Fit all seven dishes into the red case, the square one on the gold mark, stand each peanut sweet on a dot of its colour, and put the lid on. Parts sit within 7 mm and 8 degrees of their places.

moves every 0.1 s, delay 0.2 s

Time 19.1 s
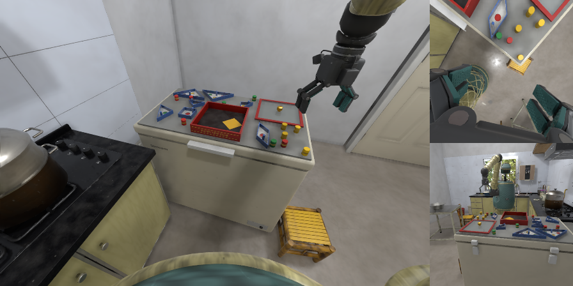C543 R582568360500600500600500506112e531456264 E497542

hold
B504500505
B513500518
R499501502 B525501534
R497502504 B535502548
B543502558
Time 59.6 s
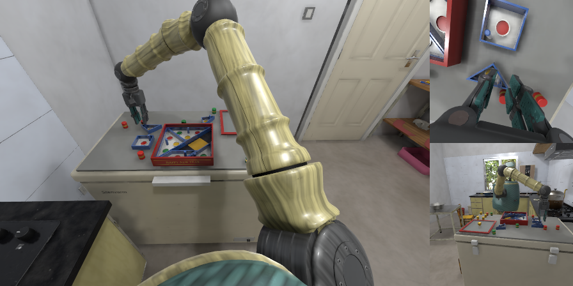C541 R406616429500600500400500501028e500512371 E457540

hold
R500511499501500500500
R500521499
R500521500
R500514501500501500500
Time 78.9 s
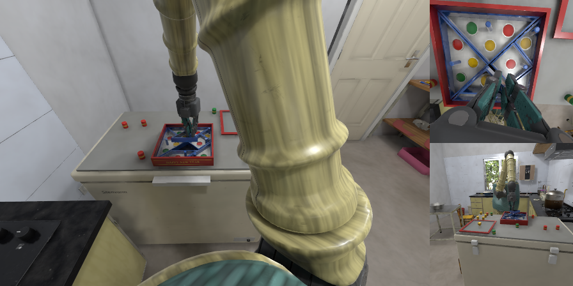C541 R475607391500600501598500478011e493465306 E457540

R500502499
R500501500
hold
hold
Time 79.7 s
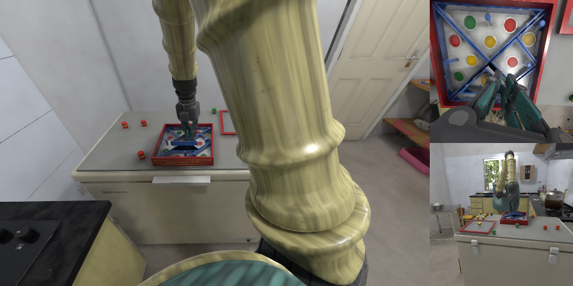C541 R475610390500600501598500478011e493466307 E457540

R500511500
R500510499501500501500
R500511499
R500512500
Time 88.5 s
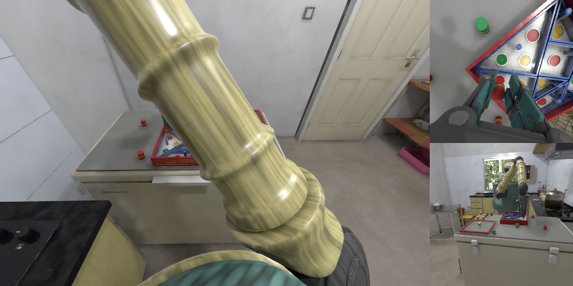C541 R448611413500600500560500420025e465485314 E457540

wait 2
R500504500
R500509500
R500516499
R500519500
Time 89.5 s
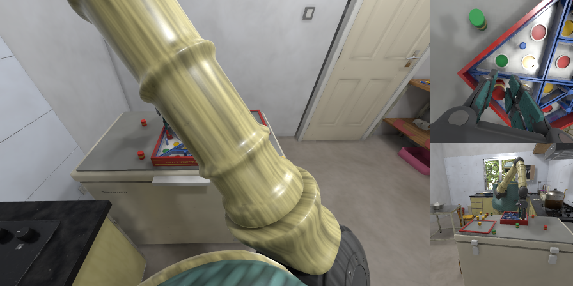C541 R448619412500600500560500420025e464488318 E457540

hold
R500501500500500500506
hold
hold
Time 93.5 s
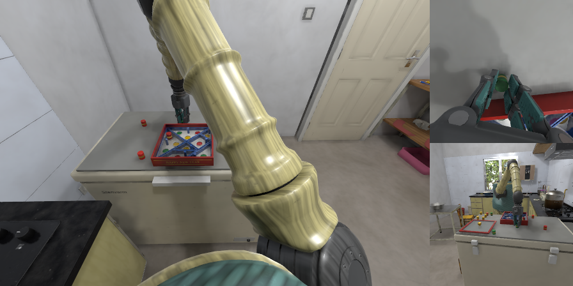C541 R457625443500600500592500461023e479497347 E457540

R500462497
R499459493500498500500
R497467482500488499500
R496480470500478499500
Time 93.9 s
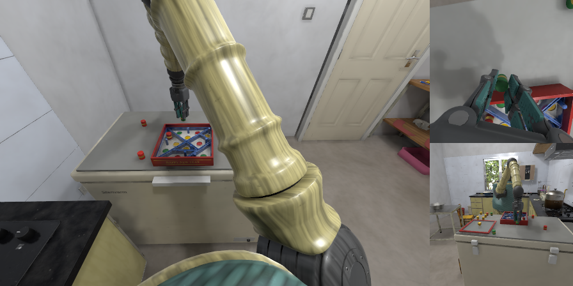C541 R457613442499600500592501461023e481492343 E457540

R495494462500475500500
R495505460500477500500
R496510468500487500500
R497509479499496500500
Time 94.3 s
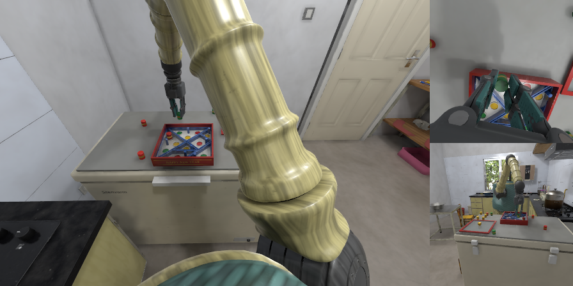C541 R455607426500600501600500495023e487480332 E457540

R498506490
R500505497
R500504499
R500503499
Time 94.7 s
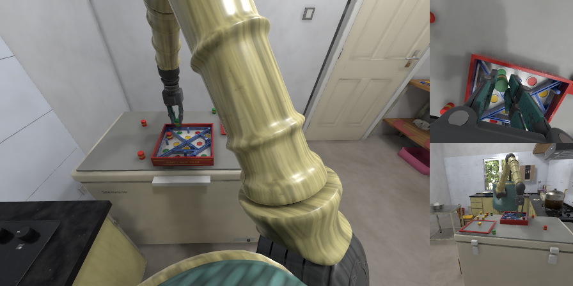C541 R454610421500600500600500499023e487479330 E457540

hold
hold
hold
R499505500
R498511500500500499500
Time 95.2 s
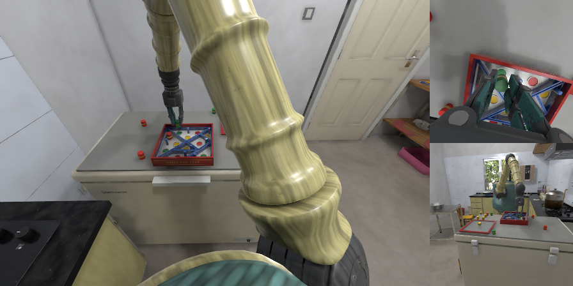C541 R454611420500600500600500498023e487480330 E457540

R499516500
R500519500
R500517499
R500513499
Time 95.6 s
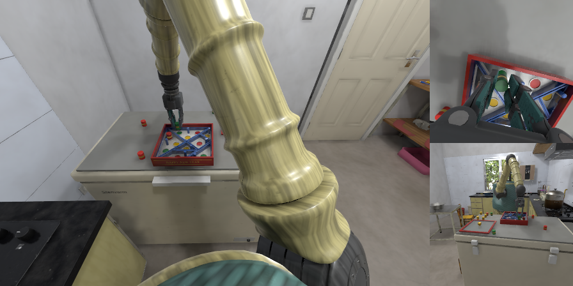C541 R454615420501600500600499498023e485482332 E457540

R500509499
R500506500
R500503500
R499501499501500500508
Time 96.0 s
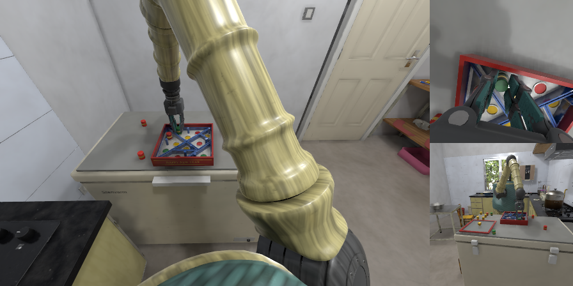C541 R454621420501600500600499498023e484484335 E457540

hold
hold
R500500500
hold
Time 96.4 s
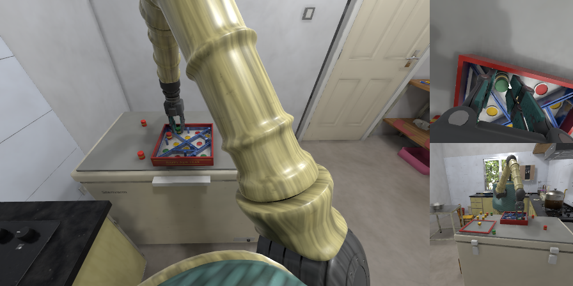C541 R454622420501600501600499498032e484484335 E457540

hold
R500487500
R496474502500500500510
R480469508
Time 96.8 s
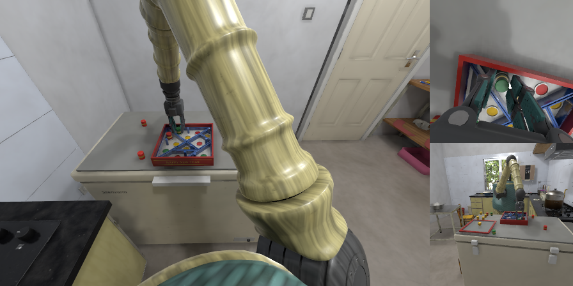C541 R454620420500600501600500498032e484483333 E457540

R463473515
R450486521
R445497523e470528512
R444501524e469533515
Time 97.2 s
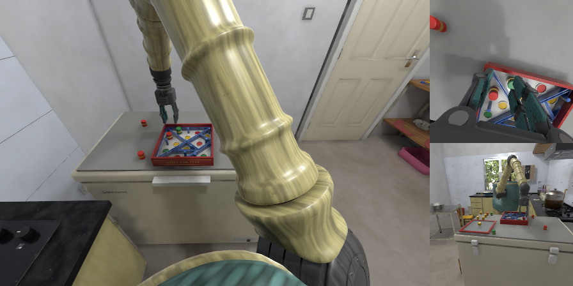C541 R443609425500600501600500498042e482483332 E457540

R443501524e471535517
R444503523500500501500e473537519
R448506522
R458510518
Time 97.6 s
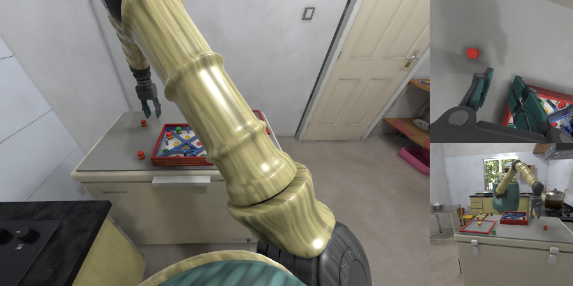C541 R418609436501600500600499498042e468497338 E457540

R470512513
R482510507
R491508503
R497506501
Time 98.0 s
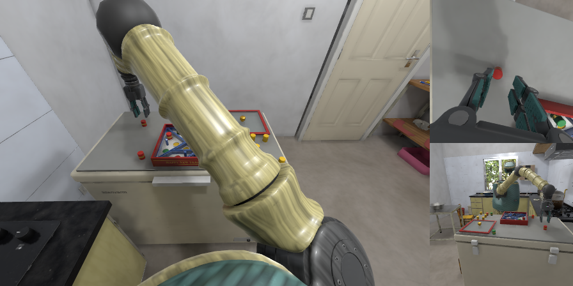C541 R401614443501600500600499498042e459515346 E457540

R500504500
R500502500
hold
hold
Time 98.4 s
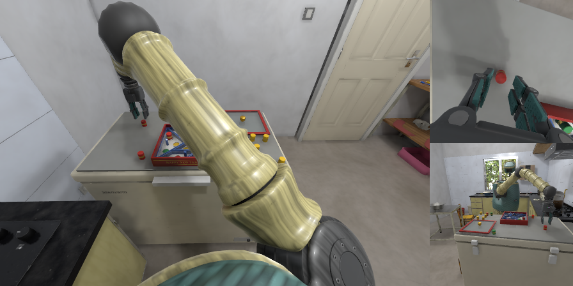C541 R400616443500600500600500498042e459516346 E457540

hold
R500506500
R499513500
R499518500
R500517500
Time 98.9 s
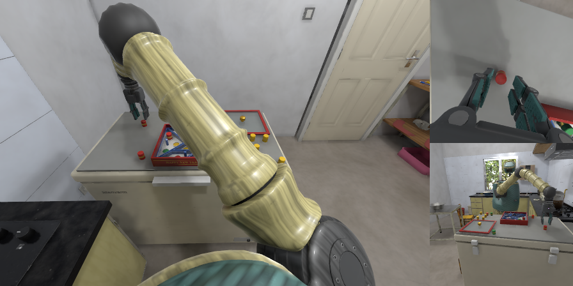C541 R400618443500600500600500498042e458516347 E457540

R501512499
R500507499
R500504500
R500501500
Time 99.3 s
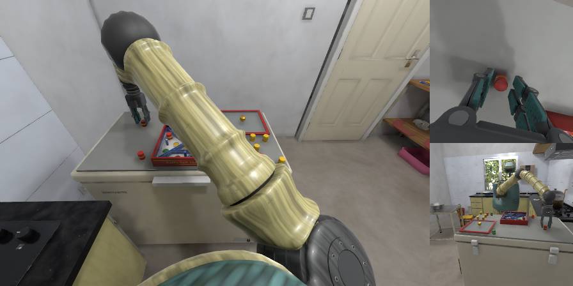C541 R400625443500600500600500498042e457519348 E457540

hold
R500499499500500500480
hold
hold
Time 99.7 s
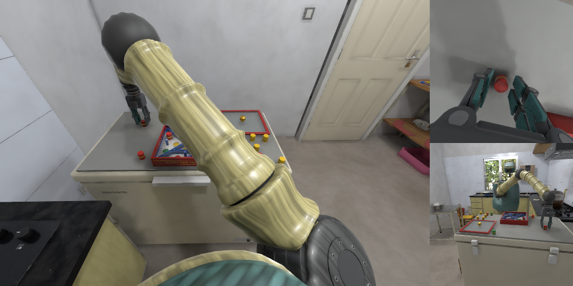C541 R400625443500600500600500498041e457520348 E457540

hold
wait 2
R500487500
R502474499
R510460497
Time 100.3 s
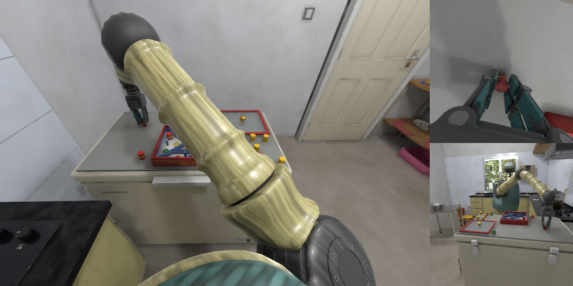C541 R400625443500600500600500498023e457520348 E457540

R521455493
R535462490
R547475486
R553486484
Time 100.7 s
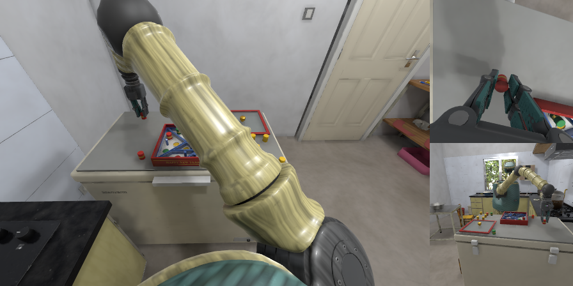C541 R407608441500600501600500499023e464505342 E457540

R556494484e526467484
R556498483
R556500483
R557500483
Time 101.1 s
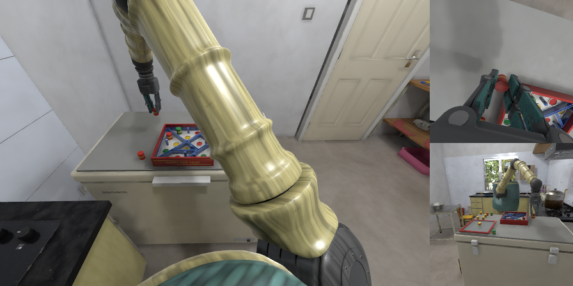C541 R427603436500600501600500498023e473492337 E457540

R557501484
R556501484
R554502484
R549507485
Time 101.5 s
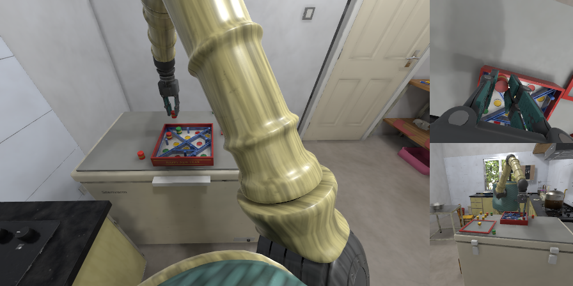C541 R455603428499600501600501499023e491478331 E457540

R540512488
R527513492
R516511496
R507509498
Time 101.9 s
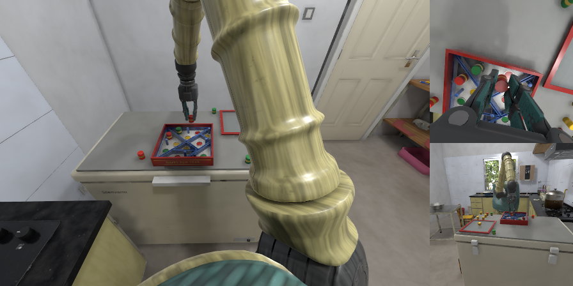C541 R473606422499600500600501499023e499474330 E457540

R502506498
R500504499
R500502500
R500501500
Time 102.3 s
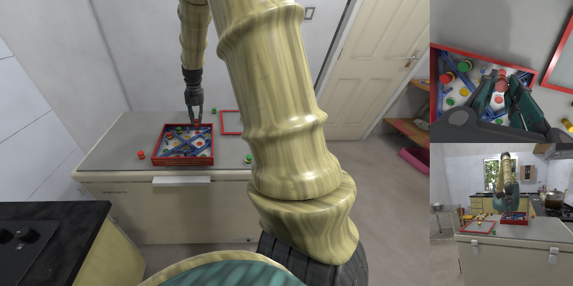C541 R478610421500600500600500499023e501474331 E457540

hold
hold
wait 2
R500504500
R499509499501500500500
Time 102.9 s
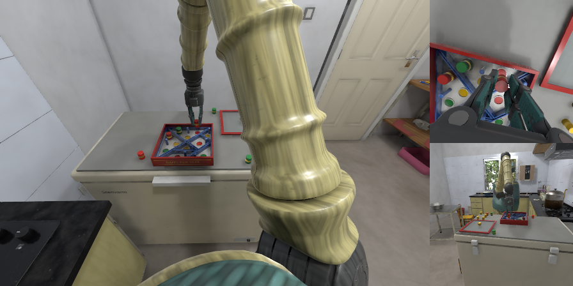C541 R478611421500600500600500499023e500475332 E457540

R499515499
R500518500
R500517500
R500514500
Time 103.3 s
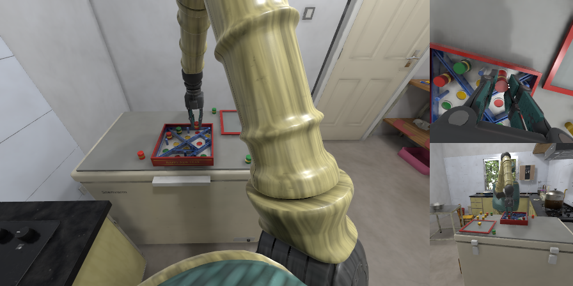C541 R478615421500600501600500499023e499476333 E457540

R500508500
R500505499
R500503499
R500501500500500500508
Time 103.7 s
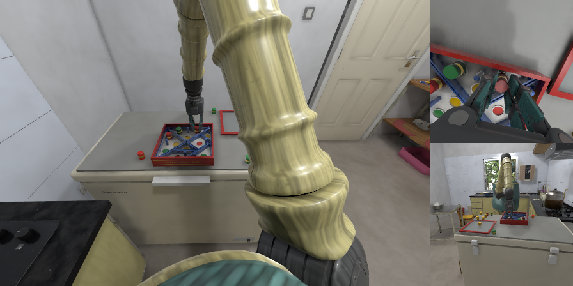C541 R478621421500600501600500499023e499479336 E457540

R500500500
hold
hold
hold
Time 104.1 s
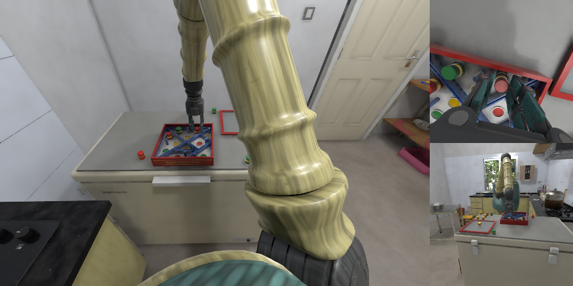C541 R478622421500600501600500499032e498479337 E457540

hold
R501486499
R504473499500500500510
R521468496
R539472493
R553484492
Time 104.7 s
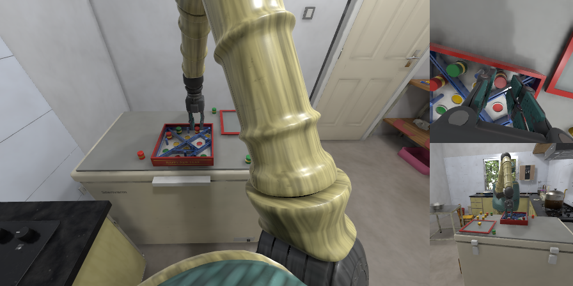C541 R479616421500600501600500499032e500476334 E457540

R558495492
R560500492
R561501491499500500500
R561501490
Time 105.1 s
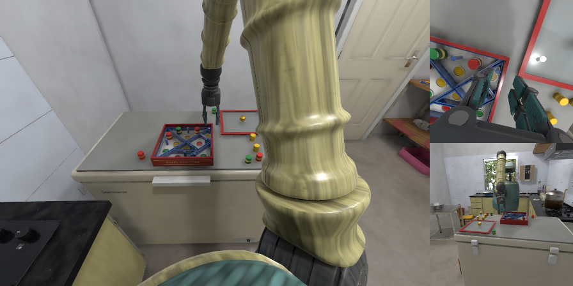C541 R503609417500600501600500499042e519468329 E457540

R560501491
R559503491
R555505492
R544509494
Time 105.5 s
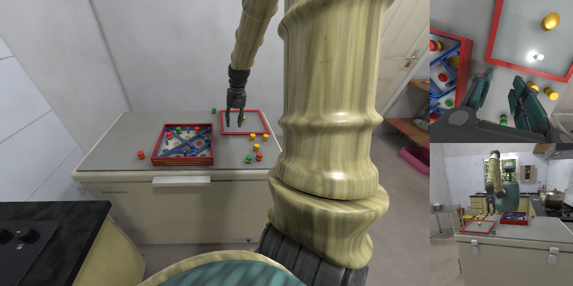C541 R530609413499600500600501499042e536466328 E457540

R531512496
R517511497
R508507498
R503505499
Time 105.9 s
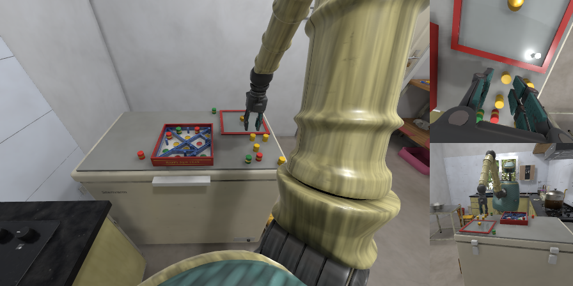C541 R547613411499600500600501499042e544467329 E457540

R501503500
R500502500
hold
hold
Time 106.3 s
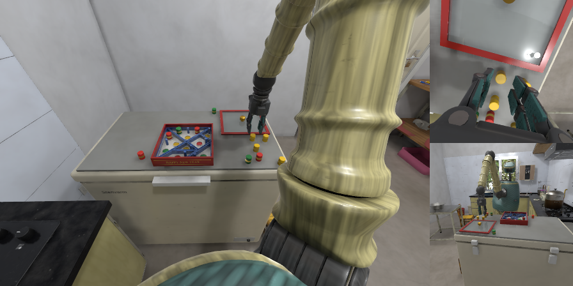C541 R549616411500600500600500499042e545468331 E457540

hold
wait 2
R499499499
hold
hold
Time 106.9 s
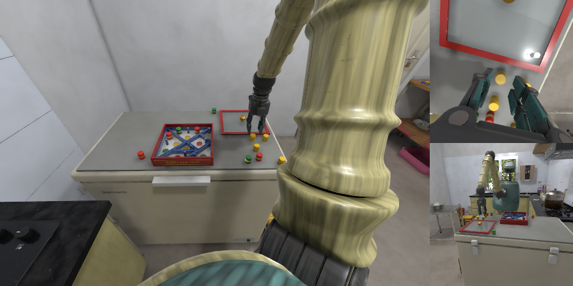C541 R549616411500600500600500499042e545468331 E457540

hold
R499507499
R498513499
R499516499
R500516500
